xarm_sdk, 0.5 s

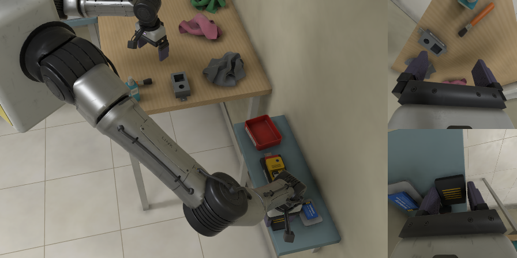R 320 -609 14, 0 0 -100, -80 59 0, 59. L 477 47 187, 0 0 -100, 0 100 0, 94. Base. Camera -227 -784 1133, 45 41 -79, 66 -75 -2
right.set_servo_cartesian([320.1, -608.6, 14.0, -179.9, 0.2, -126.4])
right.set_gripper_position(532)
left.set_servo_cartesian([476.9, 47.3, 187.0, -180.0, 0.0, -180.0])
left.set_gripper_position(850)
base.move(0.0, 0.0, 0.0)

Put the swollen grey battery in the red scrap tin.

right.set_servo_cartesian([330.8, -602.1, 59.5, -180.0, -2.1, -126.4])
base.move(0.0, 0.1, 0.0)
